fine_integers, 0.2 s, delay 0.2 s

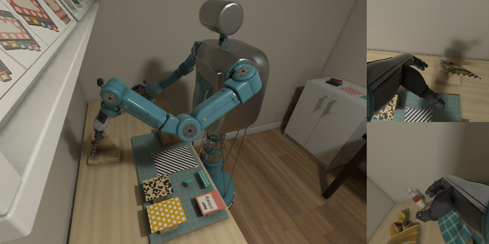R 486 -516 908, 92 -9 -38, -11 -99 -4, 56, tips 15 11 125, 21 82 125, 4 83 125. L 599 148 1093, -16 -67 -72, -74 -40 54, 96, tips 15 12 123, 21 -106 124, 4 -106 125. Base. Camera 491 807 1550, -25 -77 -59, -96 29 3
48580,-51564,90796,25795,-1774,17333,5632,1501,1101,12455,2106,8197,12538,417,8270,12543,59919,14777,109316,21421,-10548,2072,9600,1517,1195,12311,2119,-10565,12424,409,-10619,12530,0,0,0

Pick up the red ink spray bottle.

51761,-55639,88387,24799,-4176,15773,5683,1521,1082,12451,2106,8194,12540,416,8263,12540,62501,14074,110611,21224,-10820,658,9600,1513,1192,12311,2123,-10561,12426,407,-10614,12531,-26,-4,0
